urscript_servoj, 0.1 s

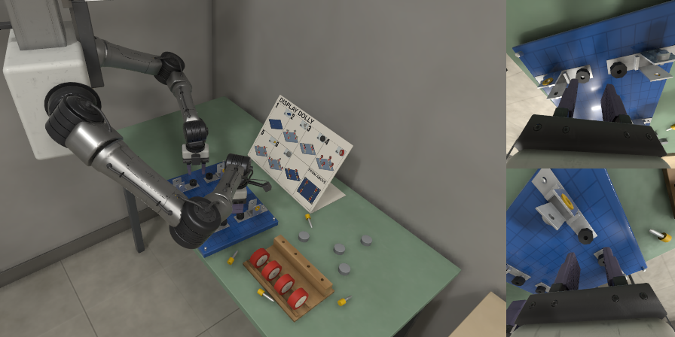R joints 49 44 -74 101 59 -82 69, 468 -227 99, 0 0 -100, -24 -97 0, 40. L joints 67 17 -105 103 63 -75 -11, 389 2 99, 0 0 -100, 97 -24 0, 40. Torso joints 481. Base. Camera 114 -1117 1052, 32 70 -63, 93 -37 6
servoj([0.8507, 0.7707, -1.2965, 1.7630, 1.0264, -1.4280, 1.2067]) # right
rq_move(146) # right
servoj([1.1697, 0.2934, -1.8297, 1.7923, 1.0989, -1.3140, -0.1967]) # left
rq_move(146) # left
set_torso([0.481])
set_base([0.000, 0.000, 0.0000])

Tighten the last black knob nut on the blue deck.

servoj([0.8916, 0.7959, -1.3631, 1.7917, 1.0507, -1.3977, 0.8047]) # right
servoj([1.1185, 0.3061, -1.7549, 1.7705, 1.0751, -1.3635, 0.1841]) # left
set_torso([0.482])
set_base([0.000, 0.000, -0.0001])
